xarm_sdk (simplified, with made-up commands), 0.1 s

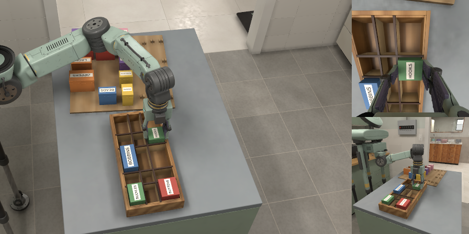R 703 -232 950, 0 0 -100, 100 -1 0, 53. Base. Camera 462 -1129 2136, 21 61 -76, 97 -23 8
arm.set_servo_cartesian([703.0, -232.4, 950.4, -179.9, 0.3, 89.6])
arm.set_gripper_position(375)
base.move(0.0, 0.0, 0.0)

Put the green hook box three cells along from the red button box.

arm.set_servo_cartesian([703.0, -232.4, 949.2, -179.9, 0.3, 89.6])
arm.set_gripper_position(482)
base.move(0.0, 0.1, 0.0)
